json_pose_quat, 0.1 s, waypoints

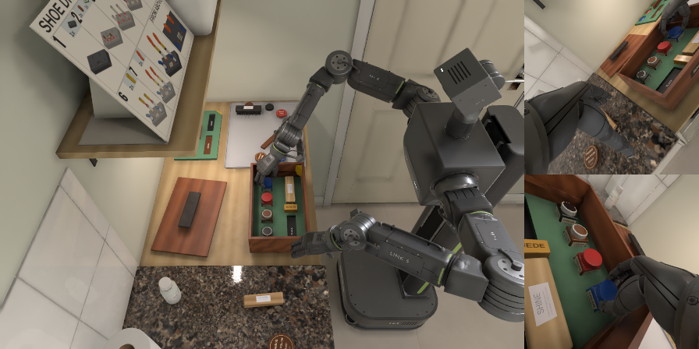R 599 -65 57, 4 2 -100, 83 56 4, 33, tips 12 17 104, 20 62 105, 5 62 105, -8 34 49, -18 34 44. L 469 286 190, 0 0 -100, -97 25 0, 81, tips 13 10 103, 18 -89 104, 3 -90 105, -11 -90 102, -24 -88 86. Base. Camera 576 732 1088, 3 -63 -78, -100 -1 -3
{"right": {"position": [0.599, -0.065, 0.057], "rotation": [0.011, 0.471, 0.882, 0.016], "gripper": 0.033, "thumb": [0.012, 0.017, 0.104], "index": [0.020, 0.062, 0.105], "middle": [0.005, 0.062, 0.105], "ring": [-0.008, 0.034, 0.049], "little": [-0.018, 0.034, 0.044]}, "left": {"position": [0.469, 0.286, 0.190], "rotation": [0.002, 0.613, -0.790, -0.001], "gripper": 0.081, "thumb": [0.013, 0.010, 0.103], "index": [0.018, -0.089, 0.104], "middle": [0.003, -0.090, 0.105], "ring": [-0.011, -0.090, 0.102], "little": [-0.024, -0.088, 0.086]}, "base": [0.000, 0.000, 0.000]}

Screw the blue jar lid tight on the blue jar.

{"right": {"position": [0.599, -0.066, 0.057], "rotation": [0.020, 0.732, 0.681, 0.016], "gripper": 0.018, "thumb": [0.015, 0.032, 0.101], "index": [0.018, 0.051, 0.103], "middle": [0.005, 0.052, 0.102], "ring": [-0.008, 0.034, 0.047], "little": [-0.018, 0.035, 0.043]}, "left": {"position": [0.468, 0.285, 0.190]}, "base": [0.000, 0.000, 0.001]}
